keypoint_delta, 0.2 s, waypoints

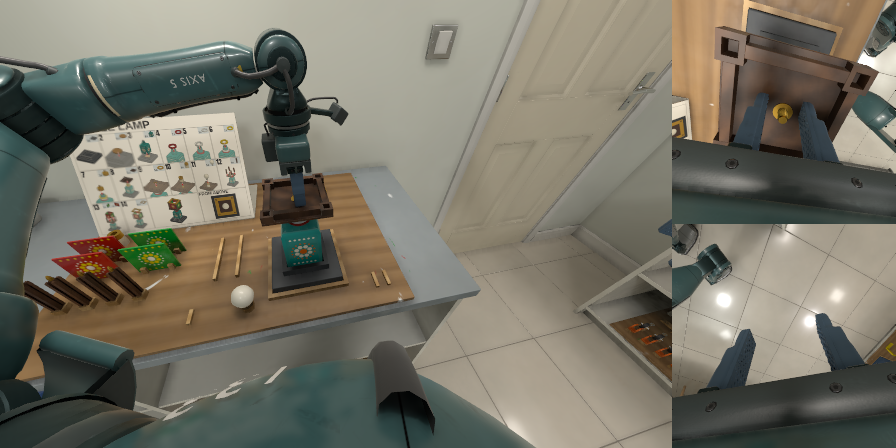R 425 204 184, -1 100 0, 64 0 77, 63. L -72 250 356, 0 100 0, 22 0 -98, 32. Base. Head 12 43. Camera 475, 0 68 73, 100 0 0

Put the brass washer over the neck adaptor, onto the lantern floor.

L500495500 B500500500
